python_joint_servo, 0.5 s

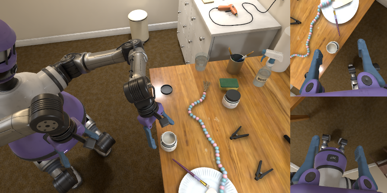R joints 131 1 -104 63 -48 98 -120, 471 22 1053, 0 0 -100, 0 -100 0, 100. L joints 106 39 -84 83 83 -92 46, 614 251 978, 40 2 -92, 5 -100 0, 100. Torso joints 55. Camera 808 16 1599, -45 42 -79, 76 65 -9
right.servo_j([2.287, 0.011, -1.819, 1.105, -0.832, 1.707, -2.089])
right.gripper.move(0.100)
left.servo_j([1.855, 0.687, -1.464, 1.455, 1.457, -1.597, 0.811])
left.gripper.move(0.100)
torso.move(0.055)

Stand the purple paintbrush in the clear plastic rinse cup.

left.servo_j([1.721, 0.658, -1.531, 1.388, 1.372, -1.427, 0.792])
left.gripper.move(0.038)
